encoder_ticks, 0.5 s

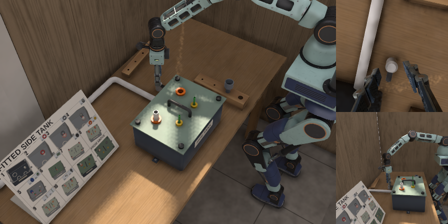R joints -10 73 31 59 -37 56 11, 618 268 80, 1 0 -100, 52 -85 1, 53. Torso joints 339. Base. Camera -113 1239 1324, 36 -52 -78, -82 -57 -1
1936,2881,2405,2720,1625,2688,2174,53,339,0,0,2048

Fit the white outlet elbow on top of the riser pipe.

1924,2931,2390,2694,1619,2658,2172,53,339,0,0,2048
